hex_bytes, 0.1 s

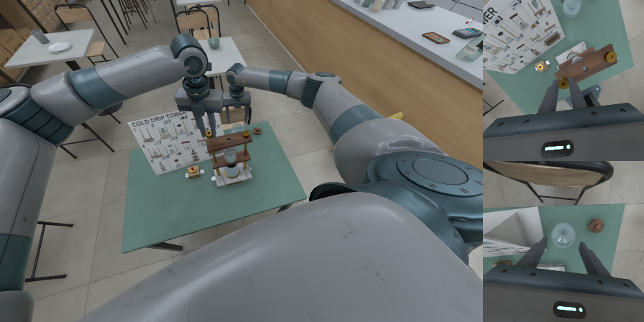R -22 645 650, 0 100 0, 99 0 10, 82. L -119 449 391, 0 100 0, 100 0 -7, 27. Base. Camera 806, 0 86 52, 100 0 0

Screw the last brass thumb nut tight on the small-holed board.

8008008008008008005C87ED7FE84F800800800E9E800800800
